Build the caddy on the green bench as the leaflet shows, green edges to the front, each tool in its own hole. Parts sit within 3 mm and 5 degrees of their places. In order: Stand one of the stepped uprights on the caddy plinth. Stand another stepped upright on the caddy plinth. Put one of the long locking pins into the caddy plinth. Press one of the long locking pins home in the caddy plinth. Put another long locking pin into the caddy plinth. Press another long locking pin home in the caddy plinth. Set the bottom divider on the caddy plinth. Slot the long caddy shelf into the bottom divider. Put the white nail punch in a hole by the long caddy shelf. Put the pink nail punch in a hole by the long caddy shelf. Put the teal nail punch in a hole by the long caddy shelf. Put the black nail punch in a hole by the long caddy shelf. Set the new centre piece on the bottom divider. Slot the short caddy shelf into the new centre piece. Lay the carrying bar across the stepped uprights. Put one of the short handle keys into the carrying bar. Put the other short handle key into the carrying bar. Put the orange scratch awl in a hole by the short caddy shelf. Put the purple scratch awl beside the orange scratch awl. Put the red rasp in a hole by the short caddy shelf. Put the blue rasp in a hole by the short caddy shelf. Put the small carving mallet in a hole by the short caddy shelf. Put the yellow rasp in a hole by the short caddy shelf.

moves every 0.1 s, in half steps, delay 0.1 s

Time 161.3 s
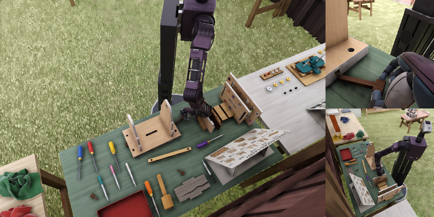C561 R534823412457586474444498583010t513524590i514555592m505538552r491536547l482535542e539730398

R499500502501496494500
hold
R502500496
R497498501
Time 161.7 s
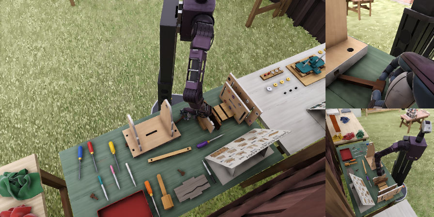C561 R534824412460588474443499582010t515524591i514555592m505538552r491536547l482535542e537729398

hold
hold
R505500503
R511500505
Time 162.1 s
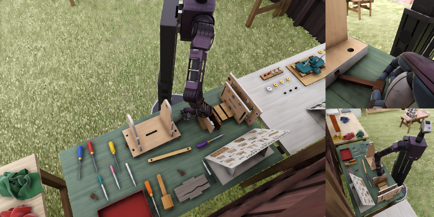C561 R534823412460587473443499582010t514524591i514555592m505538552r491536547l482535542e537729398

R510500507t502520489i505478486
R506500505e510500498
hold
hold
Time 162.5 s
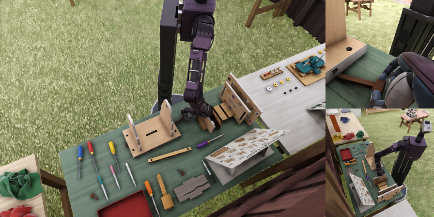C561 R535823413460588473443499582010t515524591i514555592m505538552r491536547l482535542e539729397

hold
R498496504498494499500
R496494507498488499500
R496492509497484496500
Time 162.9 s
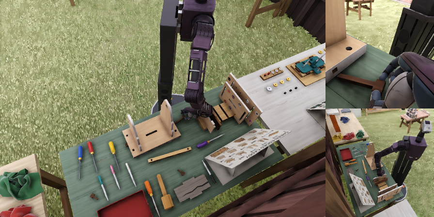C561 R535823413461588472441500581010t515523591i514555592m505538552r491536547l482535542e539729397

R494492508497484496500
R495492506496486498500
R495494506496488498500
R496496507498490499500
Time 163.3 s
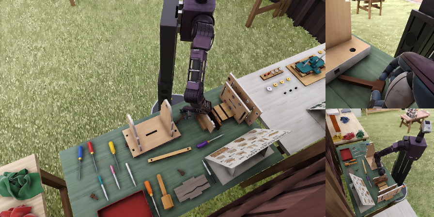C561 R534822414466588467433502574010t515523591i514555592m505538552r491536547l482535542e538728396

hold
hold
hold
R502500501497500501500
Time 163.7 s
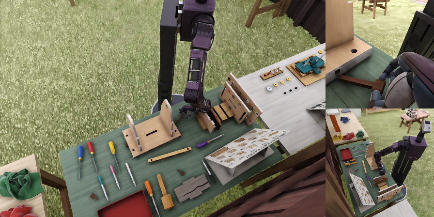C561 R534821414467588465431503572010t515523591i514555592m505538552r491536547l482535542e538728396

R502500501493500505500
R504498502491500509500
R501500503500500500500
hold
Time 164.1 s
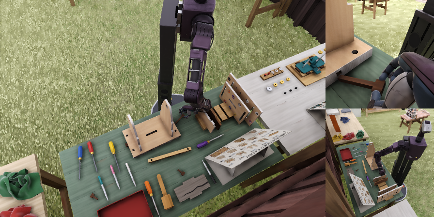C561 R534821414467587464431504573010t515523591i514555592m505538552r491536547l482535542e538728396

hold
hold
hold
hold
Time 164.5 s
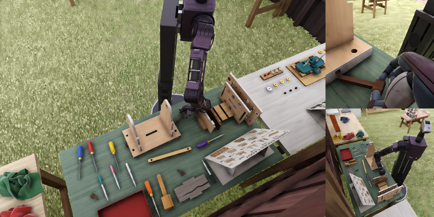C561 R534821414467587464431504572010t515523591i514555592m505538552r491536547l482535542e538728396

R505500503
R511498505
Re512500499
hold
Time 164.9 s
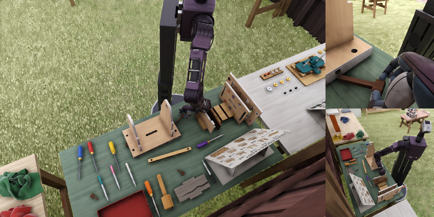C561 R534821414468588465431504573010t515523591i514555592m505538552r491536547l482535542e538727396

hold
hold
R507500504496498509500
R507500504494498513500
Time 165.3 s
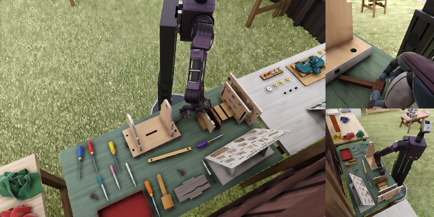C561 R534821414467588464431504572010t515523591i514555592m505538552r491536547l482535542e539727396

R507502504494498513500
hold
hold
Re518514509
R504504504493498514500
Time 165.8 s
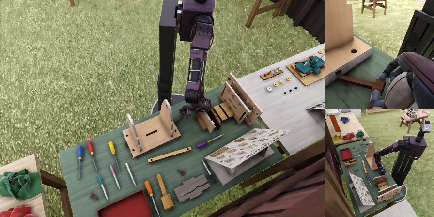C561 R534821414467587464431504572010t515523591i514555592m505538552r491536547l482535542e539727396

R501504503492498516500
R497506501491498518500e522520513
R496506500493496519500
R505500503500500500500e495500502
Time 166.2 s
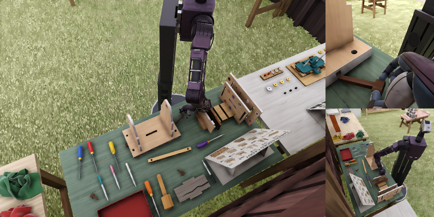C561 R533821414466586463432504573010t515523591i514555592m505538552r491536547l482535542e541727395

hold
hold
hold
hold
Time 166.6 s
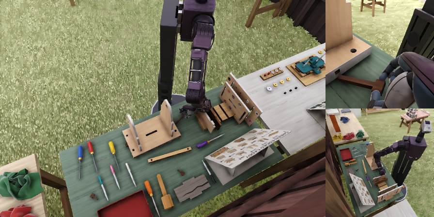C561 R534821414467587464432505573010t515523591i514555592m505538552r491536547l482535542e540727395

hold
R505500503
R509500504
R511500505
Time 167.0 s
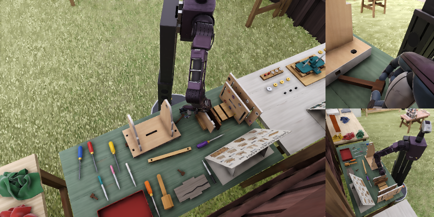C561 R534821414467587464432505573010t515523591i514555592m505538552r491536547l482535542e540727395

hold
hold
R508500506496498507500
R506500505496496512500
R504500502499500502500
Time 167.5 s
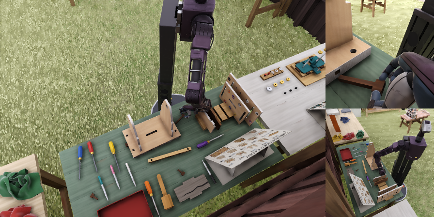C561 R534821414467587464432505573010t515523591i514555592m505538552r491536547l482535542e540727395

hold
hold
hold
hold
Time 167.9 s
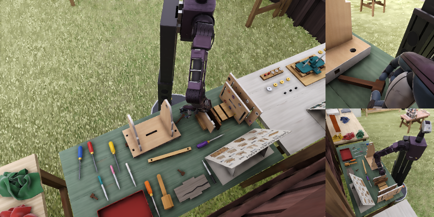C561 R535821414468588464432505573010t515523591i514555592m505538552r491536547l482535542e540726395

hold
R506500505
R510500507
hold
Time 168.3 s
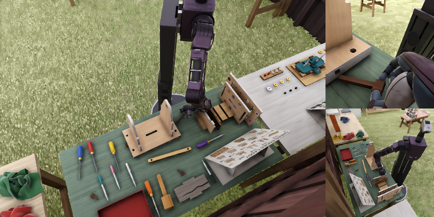C561 R535821414468588464432505574010t515523591i514555592m505538552r491536547l482535542e540726395

hold
hold
R506486505
R503474504
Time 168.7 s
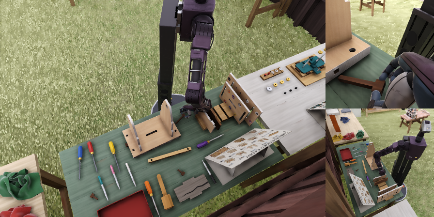C561 R535820415468588465433505574010t515523591i514555592m505538552r491536547l482535542e540726395

R498466499498498504500
R493468496
R488470492504506497500
R486474488505510494500
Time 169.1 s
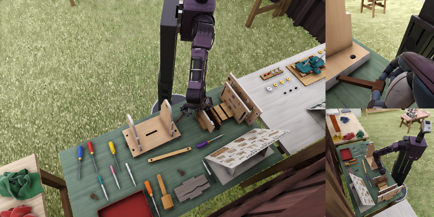C561 R534813414468588466434505575010t515523591i514555592m505538552r491536547l482535542e539721391

R486480484508512493500
R487486485509514491500
R487488485511514492500
R487488485509514491500
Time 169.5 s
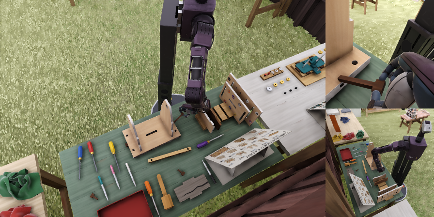C561 R531811411470592473440504580010t515523591i514555592m505538552r491536547l482535542e536713387

R486488484509514491500
R486490484510514489500
R486490484510514489500
R486490484509514491500
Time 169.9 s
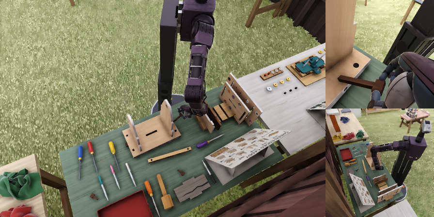C561 R528809408475595482449502586010t515523591i514555592m505538552r491536547l482535542e535706384

R487490487509514491500
R488490487509514491500
R495494493
R499496497
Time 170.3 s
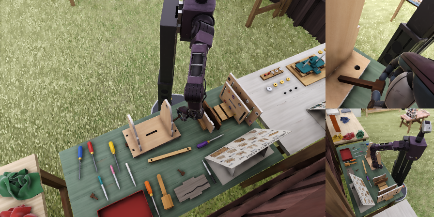C561 R526807405479597489456500590010t515523591i514555592m505538552r491536547l482535542e534702383

hold
hold
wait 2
R501510503501502498500
R503522504502502496500
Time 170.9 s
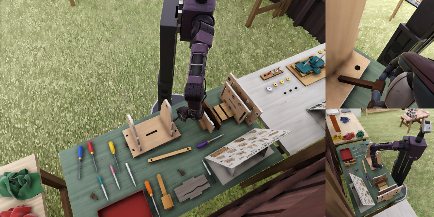C561 R526808405479597490457500590010t515523591i514555592m505538552r491536547l482535542e534702383

R506526505
R511526505
R513524506
R513524506
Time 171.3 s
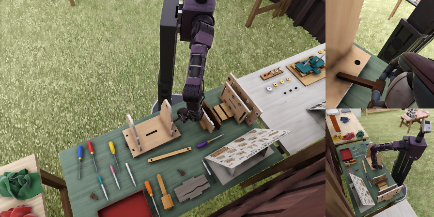C561 R528813406480598491457500590010t515523591i514555592m505538552r491536547l482535542e533708385

R513524506
R510526507
R508526506
R504524504
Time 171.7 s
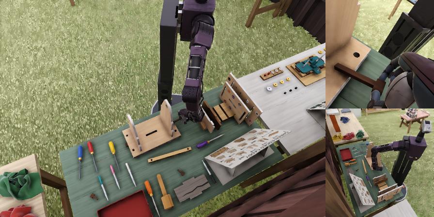C561 R529818407480597490457500590010t515523591i514555592m505538552r491536547l482535542e533713388

R504522504
R505520503
R504512502
hold
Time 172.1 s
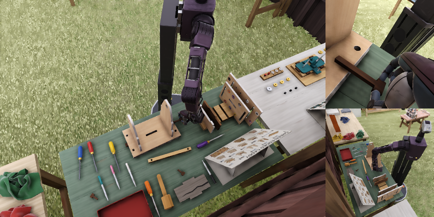C561 R530822407480597490457500590010t515523591i514555592m505538552r491536547l482535542e533717390

R501500503
R501500503
hold
R504494504501498498500
R513486509502496496500
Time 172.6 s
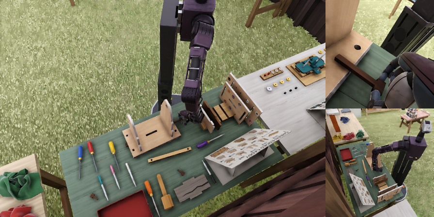C561 R530822407480598491457500590010t515523591i515554592m505538552r491536547l482535542e533717390

R516482513504492493500
R513484515504486491500
R508488515505484489500
R506490514508484488500
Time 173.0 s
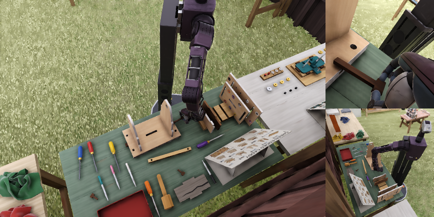C561 R533819410487599492449500586010t515523591i515554592m505538552r491536547l482535542e533714388

R506490514508484488500
R506490514506482487500
R506490514506482487500
R508490515506482487500
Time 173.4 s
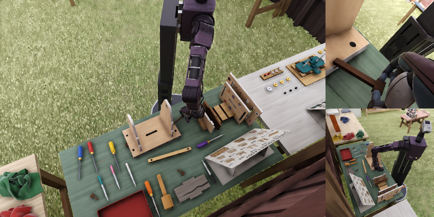C561 R534817413497600496438501579010t515523591i515554592m505538552r491536547l482535542e533712387

R506490514506484487500
R506490514506484487500t502521488i504480488
R505496512505484489500
R504504511504486491500
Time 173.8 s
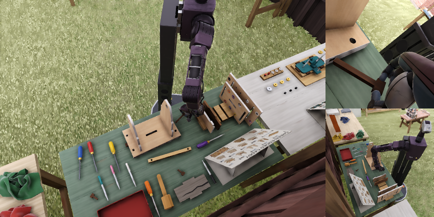C561 R535816415505600500431503572010t515523591i515554592m505538552r491536547l482535542e533710386

R501518507504490493500
R496532503
R496530500501498498500
R497518501
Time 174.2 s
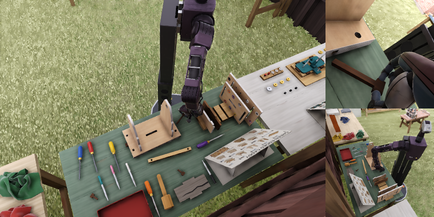C561 R535821415508600502428504569010t514523591i515554592m505538552r491536547l482535542e532714389

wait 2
R501498503
hold
R501498503496504503500
R501498503496510504500
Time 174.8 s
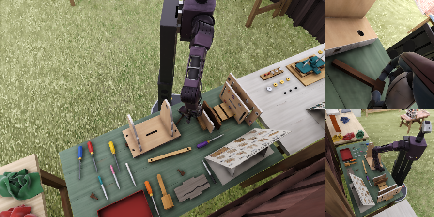C561 R535822415508600502428505569010t514523591i515554592m505538552r491536547l482535542e532715389

R501498503495514506500
R499498502495512506500
R498498499496508504500
R494498499497506501500
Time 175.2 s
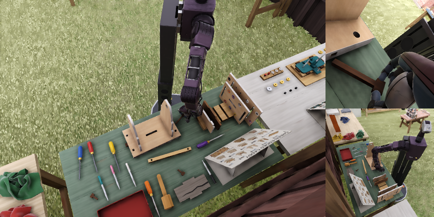C561 R534821415504600498433504574010t514523591i515554592m505538552r491536547l482535542e532715389

hold
hold
R502500501
hold
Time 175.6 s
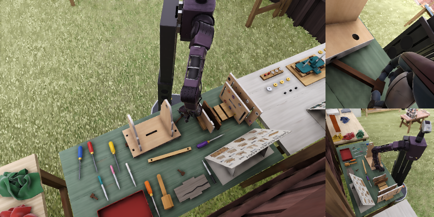C561 R534821415504600497435505576010t514523591i515554592m505538552r491536547l482535542e531714389

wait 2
R497500501499498502500
R496500500
R496500498
R497498501499500502500
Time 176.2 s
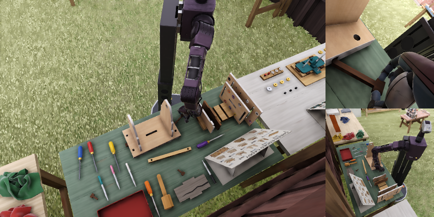C561 R533821415504600497434505575010t514523591i515554593m505538552r491536547l482535542e531714389

R496496503t504521487
R494494504
R493492505
R493492505
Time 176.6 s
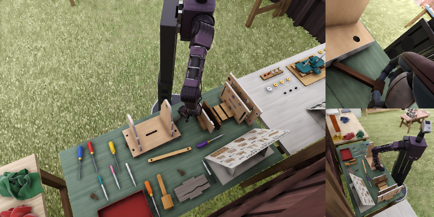C561 R532821415503600497434505575010t514523591i515554593m505538552r491536547l482535542e531713388

R494492508
R497496505499502502500
R502502501496508507500
R505506498495512511500
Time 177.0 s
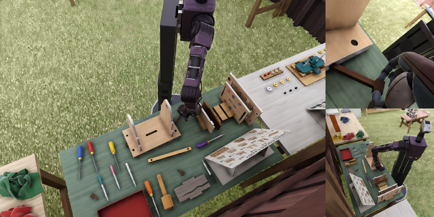C561 R531820415501600496435504576010t514523591i516555593m505538552r491536547l482535542e531713388

R508508497495514511500
R509508496495514511500
R507508495495514511500
R506508496495512511500
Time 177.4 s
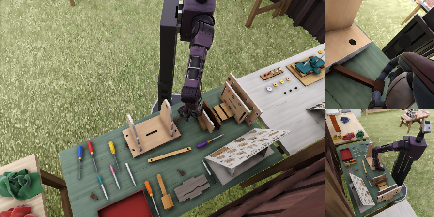C561 R533821414494600493441503581010t514523591i516555593m505538552r491536547l482535542e532716389

R504508496495512511500
R504508496495512511500
R504508493495512511500
R504508493495512511500
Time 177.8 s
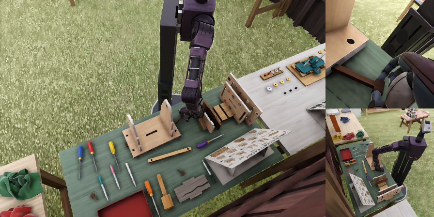C561 R533823413486599490448501585010t514523591i516555593m505538552r491536547l482535542e533719391

R504508493495512511500
R501508494496510509500
R500508491496508507500
R499508493496508507500
